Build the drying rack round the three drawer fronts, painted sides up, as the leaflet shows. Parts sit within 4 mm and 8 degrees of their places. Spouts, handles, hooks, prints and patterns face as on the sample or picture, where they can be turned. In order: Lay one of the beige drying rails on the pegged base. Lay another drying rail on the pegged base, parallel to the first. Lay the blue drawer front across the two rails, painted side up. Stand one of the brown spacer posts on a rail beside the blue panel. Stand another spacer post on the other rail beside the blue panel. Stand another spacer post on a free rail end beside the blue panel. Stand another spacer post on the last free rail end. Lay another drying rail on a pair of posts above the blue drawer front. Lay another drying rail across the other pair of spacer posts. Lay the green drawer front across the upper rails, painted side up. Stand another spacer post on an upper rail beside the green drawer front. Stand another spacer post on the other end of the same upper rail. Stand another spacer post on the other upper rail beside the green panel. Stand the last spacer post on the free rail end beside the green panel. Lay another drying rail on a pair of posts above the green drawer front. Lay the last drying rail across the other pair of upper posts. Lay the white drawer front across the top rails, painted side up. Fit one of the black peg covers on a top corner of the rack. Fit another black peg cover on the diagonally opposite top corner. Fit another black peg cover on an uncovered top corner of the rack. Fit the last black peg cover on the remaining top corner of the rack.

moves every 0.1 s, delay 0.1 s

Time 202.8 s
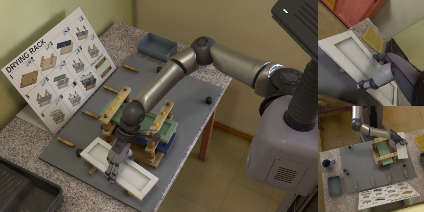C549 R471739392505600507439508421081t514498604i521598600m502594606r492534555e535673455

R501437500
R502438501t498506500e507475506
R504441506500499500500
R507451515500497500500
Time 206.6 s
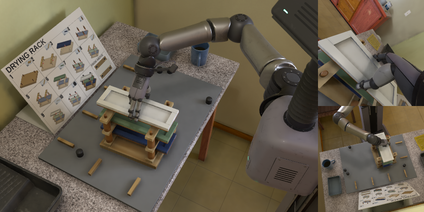C549 R486716434502600504457505410081t513498604i522598600m502594606r492534555e564665473

hold
Rt500501500i501503498m500509497
Ri502503498
Ri502503498m500509497
Ri502503498m500509496
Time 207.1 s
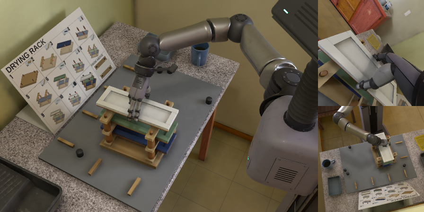C549 R486716434502600504457505410081t513498604i523599600m502602603r492534555e564665473

hold
Ri501503498
Ri500503498m500502500
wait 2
R501495498e501503501
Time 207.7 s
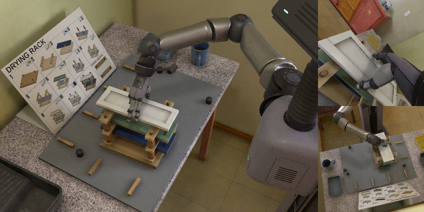C549 R486715434502600504457505410081t513498604i523600599m502610600r492534555e564665473

R501490498
R501483499i500503498m500501499
R500478499
R500479499
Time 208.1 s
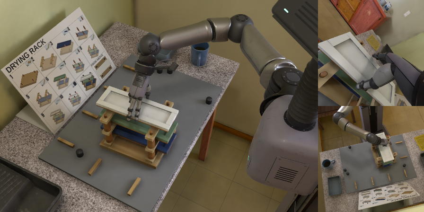C549 R486713434502600504457505410081t513499604i523600599m502610600r492534555e564665473

R500485499i498504498m501501499
hold
Rm501501499
Ri499503498
